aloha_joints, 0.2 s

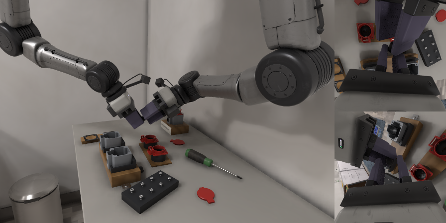R joints 3 24 -49 97 74 -70 -38, 228 -15 156, -41 71 -57, 78 -6 -63, 30. L joints 22 33 -97 112 -5 -49 42, 210 16 138, 29 -49 -82, -87 -50 0, 15. Torso joints 630. Base. Camera -353 -271 372, 91 30 -30, 33 -94 4
[0.382, 0.577, -1.686, 1.953, -0.079, -0.863, 0.740, 0.16, 0.054, 0.418, -0.853, 1.687, 1.296, -1.223, -0.655, 0.32, 0.630, 0.000, 0.000, 0.000]

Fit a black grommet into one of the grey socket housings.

[0.367, 0.594, -1.710, 1.970, -0.078, -0.908, 0.762, 0.12, 0.053, 0.419, -0.853, 1.689, 1.296, -1.223, -0.654, 0.32, 0.629, 0.000, 0.000, 0.000]
